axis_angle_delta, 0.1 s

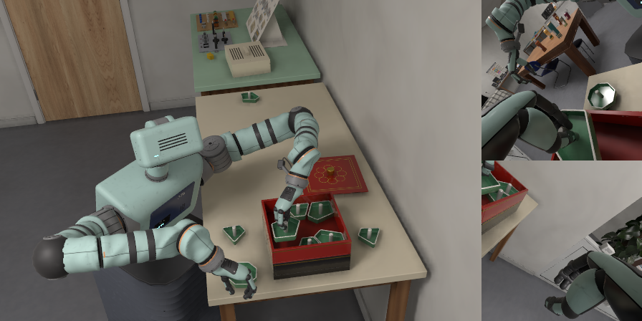R 550 -152 978, 0 0 -100, 89 46 0, 22, tips 13 22 104, 17 56 105, 4 56 105. L 492 122 964, 2 -3 -100, -7 100 -3, 4, tips 13 -29 104, 18 -43 104, 3 -48 105. Base. Camera 1110 -731 1924, -55 61 -57, 78 62 -7

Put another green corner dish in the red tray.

right position: 0.0 0.0 0.0; gripper: 2.2; thumb: 0.0 0.0 0.0
left position: 0.0 0.1 -2.3; rotation: -0.88 -0.45 -0.15 0.3; gripper: 0.0; thumb: 0.0 -0.5 -0.1; index: 0.0 0.1 -0.1; middle: 0.1 0.4 -0.2
base: 0.0 0.0 0.0
